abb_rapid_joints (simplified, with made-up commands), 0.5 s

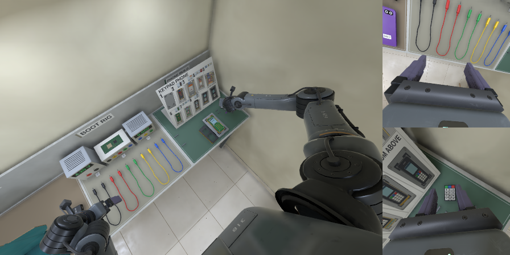R joints 34 64 -75 78 -17 -42 -55, 494 -576 71, 45 -45 -77, -71 -70 0, 46. L joints -8 11 -6 128 38 -115 160, 370 269 227, 12 -10 -99, 9 -99 11, 94. Torso joints 600. Base. Head -40 66. Camera 206 -38 890, 31 -26 -91, -64 -77 0
T_ROB_R: MoveAbsJ [34.3,63.8,-74.7,78.1,-16.9,-41.9,-55.0], v10, fine, tool0;
T_ROB_R: g_MoveTo 46.1;
T_ROB_L: MoveAbsJ [-7.7,11.3,-5.9,127.6,37.5,-115.3,159.8], v10, fine, tool0;
T_ROB_L: g_MoveTo 94.0;
Set_torso [599.9];
Set_base [0.0,0.0,0.0];
Set_head [-39.7,65.9];

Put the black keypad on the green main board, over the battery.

T_ROB_R: MoveAbsJ [34.2,58.3,-72.4,69.5,-19.6,-43.2,-50.7], v80, fine, tool0;
T_ROB_L: MoveAbsJ [-7.6,11.3,-5.8,127.6,37.5,-115.3,159.8], v10, fine, tool0;
Set_base [0.0,0.1,0.0];
